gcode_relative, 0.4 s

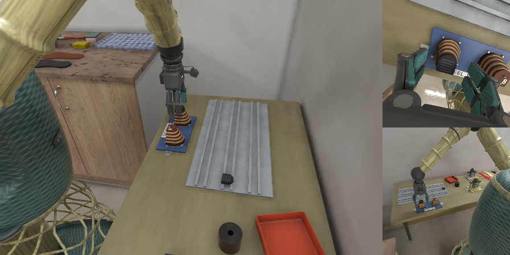R 541 233 80, 2 -1 -100, -28 -96 0, 75. Base. Camera 535 -573 591, 5 79 -61, 99 -10 -4

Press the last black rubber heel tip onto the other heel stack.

G91 G1 X4.6 Y-11.9 Z19.6
